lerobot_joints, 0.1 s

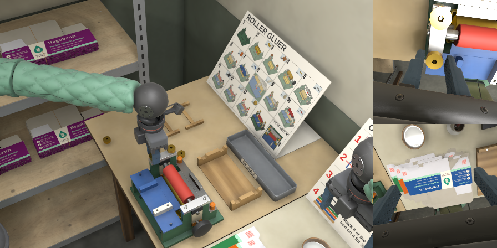R joints 98 28 -85 100 -82 97 -107, 752 2 303, 0 0 -100, 0 -100 0, 110. L joints 71 86 -73 128 87 -89 35, 547 481 140, -1 0 -100, -10 -99 0, 30. Torso joints 629. Base. Camera 226 -247 1103, 35 59 -73, 87 -49 1
{"right_j1.pos": 97.8, "right_j2.pos": 27.9, "right_j3.pos": -85.0, "right_j4.pos": 99.9, "right_j5.pos": -82.0, "right_j6.pos": 97.1, "right_j7.pos": -107.2, "right_grip.pos": 100, "left_j1.pos": 70.9, "left_j2.pos": 86.3, "left_j3.pos": -73.3, "left_j4.pos": 127.9, "left_j5.pos": 87.4, "left_j6.pos": -88.9, "left_j7.pos": 35.5, "left_grip.pos": 28, "t1.pos": 629.0, "forward.pos": 0.0, "left.pos": 0.0, "turn_left.pos": 0.0}

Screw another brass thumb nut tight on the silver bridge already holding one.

{"right_j1.pos": 97.7, "right_j2.pos": 28.0, "right_j3.pos": -85.1, "right_j4.pos": 100.0, "right_j5.pos": -82.1, "right_j6.pos": 96.9, "right_j7.pos": -107.2, "right_grip.pos": 100, "left_j1.pos": 69.9, "left_j2.pos": 86.5, "left_j3.pos": -72.7, "left_j4.pos": 127.9, "left_j5.pos": 87.3, "left_j6.pos": -88.4, "left_j7.pos": 64.2, "left_grip.pos": 28, "t1.pos": 631.6, "forward.pos": 0.0, "left.pos": 0.0, "turn_left.pos": 0.0}
